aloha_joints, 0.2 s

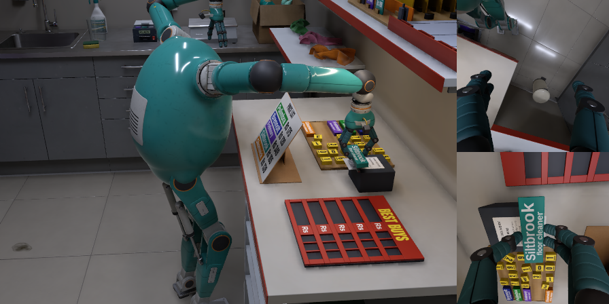R joints 88 117 -89 96 -71 76 16, 336 -590 126, 7 1 -100, -94 35 -6, 32, tips 0 -25 145, 12 24 146, -12 24 146. L joints 151 113 -109 127 -59 107 136, 268 365 272, -1 0 -100, -3 100 0, 126, tips 0 75 145, 12 -74 147, -12 -74 147. Torso joints 473. Base. Camera -587 -1645 822, 37 81 -46, 91 -42 -1
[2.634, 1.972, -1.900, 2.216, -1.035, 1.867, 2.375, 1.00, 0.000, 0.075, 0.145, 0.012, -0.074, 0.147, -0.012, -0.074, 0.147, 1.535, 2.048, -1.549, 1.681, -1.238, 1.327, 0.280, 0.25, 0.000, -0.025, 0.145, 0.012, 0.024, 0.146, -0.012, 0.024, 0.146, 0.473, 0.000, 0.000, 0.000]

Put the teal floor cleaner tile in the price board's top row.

[2.639, 1.974, -1.896, 2.217, -1.033, 1.872, 2.378, 1.00, 0.000, 0.075, 0.145, 0.012, -0.074, 0.147, -0.012, -0.074, 0.147, 1.532, 2.072, -1.616, 1.512, -1.183, 1.313, 0.067, 0.13, 0.000, -0.017, 0.143, 0.012, 0.018, 0.145, -0.012, 0.017, 0.145, 0.473, 0.000, 0.000, 0.000]
